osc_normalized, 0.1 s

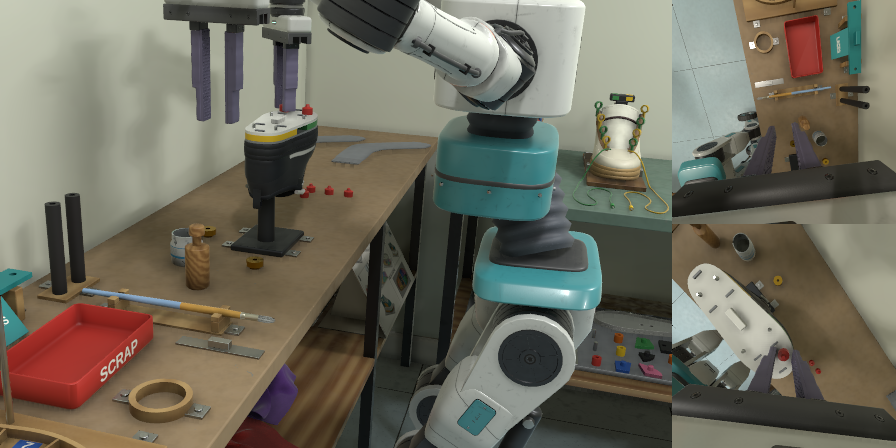R 455 -79 235, -1 0 -100, 68 -74 0, 29. L 396 363 296, 0 0 -100, 100 0 0, 30. Base. Camera -19 1282 485, 24 -91 -32, -96 -27 4

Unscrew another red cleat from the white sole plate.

[0.000, 0.000, 0.000, 0.000, 0.000, -0.362, 0.55, 0.000, 0.000, 0.000, 0.000, 0.000, 0.000, 0.53, 0.000, 0.000, 0.000]
